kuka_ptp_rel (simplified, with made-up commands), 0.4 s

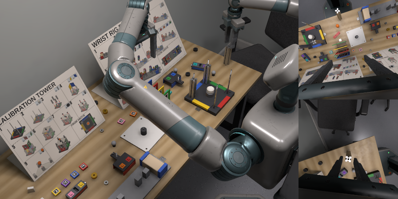R joints 112 62 -109 94 100 -90 -41, 597 -465 139, 0 0 -100, -94 33 0, 44. L joints 118 21 -99 77 115 -97 56, 648 99 311, 0 0 -100, 0 100 0, 128. Torso joints 608. Base. Camera -248 848 1275, 53 -46 -71, -68 -73 -3

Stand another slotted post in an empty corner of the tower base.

R: PTP_REL {A1 -2.38, A2 0.59, A3 -0.23, A4 0.57, A5 -1.10, A6 2.73, A7 -0.38}
L: PTP_REL {A1 0.02, A2 0.04, A3 0.01, A4 0.05, A5 0.01, A6 0.00, A7 0.01}
